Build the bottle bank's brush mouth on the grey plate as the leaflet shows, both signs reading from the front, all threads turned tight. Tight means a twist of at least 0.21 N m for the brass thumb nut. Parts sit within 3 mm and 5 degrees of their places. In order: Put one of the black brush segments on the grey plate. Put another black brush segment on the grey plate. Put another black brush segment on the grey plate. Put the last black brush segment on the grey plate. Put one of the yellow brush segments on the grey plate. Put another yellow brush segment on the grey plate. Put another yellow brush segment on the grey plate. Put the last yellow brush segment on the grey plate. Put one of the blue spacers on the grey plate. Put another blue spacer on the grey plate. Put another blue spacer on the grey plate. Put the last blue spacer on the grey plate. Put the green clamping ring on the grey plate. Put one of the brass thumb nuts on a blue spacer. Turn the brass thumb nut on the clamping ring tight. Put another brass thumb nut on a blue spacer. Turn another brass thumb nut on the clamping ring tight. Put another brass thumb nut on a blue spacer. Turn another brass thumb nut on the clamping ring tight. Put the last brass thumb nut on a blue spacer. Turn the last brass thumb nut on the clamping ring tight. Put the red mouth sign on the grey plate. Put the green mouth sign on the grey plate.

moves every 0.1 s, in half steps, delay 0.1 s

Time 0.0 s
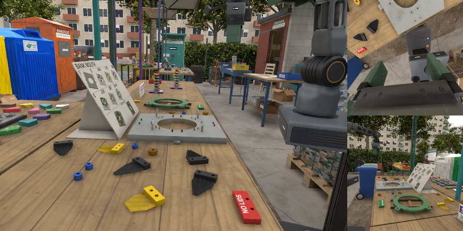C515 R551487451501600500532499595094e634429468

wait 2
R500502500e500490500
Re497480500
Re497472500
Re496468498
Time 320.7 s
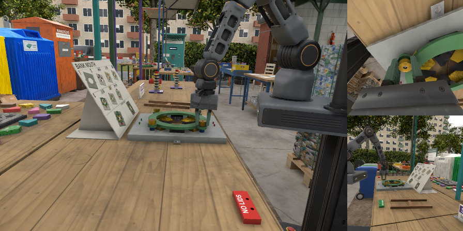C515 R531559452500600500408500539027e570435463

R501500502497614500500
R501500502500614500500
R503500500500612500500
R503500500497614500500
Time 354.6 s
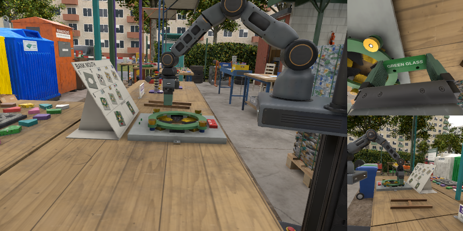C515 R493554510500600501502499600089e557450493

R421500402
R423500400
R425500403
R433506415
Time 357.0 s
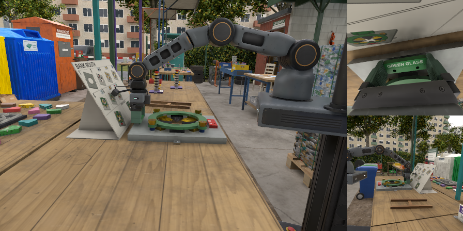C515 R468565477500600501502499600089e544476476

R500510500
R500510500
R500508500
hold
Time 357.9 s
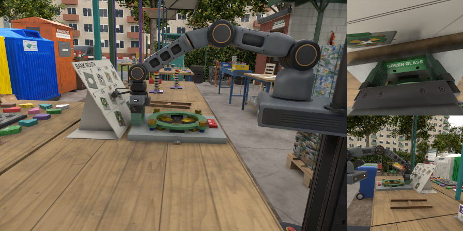C515 R468567477499600501502499600089e543478476

hold
hold
hold
hold
R500484500
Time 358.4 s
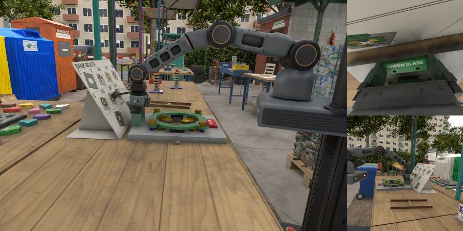C515 R468567477500600500502500600094e543478476

R501464502
R506434500
R513410500
R536398499
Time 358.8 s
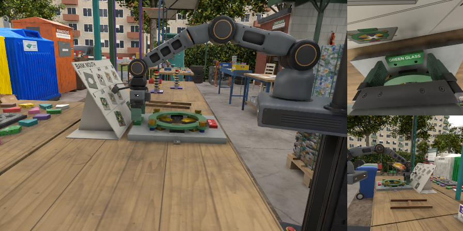C515 R468557477500600500502500600094e546468476

R558398498
R568406500
R565420499
R545452501
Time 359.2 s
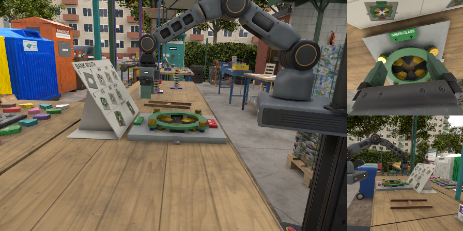C515 R480535477499600500502500600094e559445476

R523480499
R507498499
hold
hold
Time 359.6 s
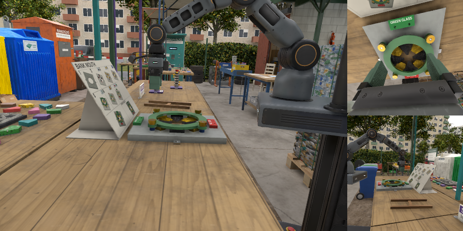C515 R485531477500600500502500600094e561442476

hold
hold
hold
hold
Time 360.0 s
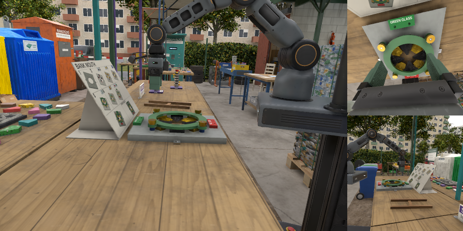C515 R485531477500600500502500600094e561442476

hold
hold
hold
hold
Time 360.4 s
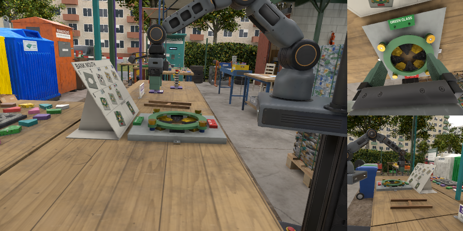C515 R485531477500600500502500600094e561442476

done
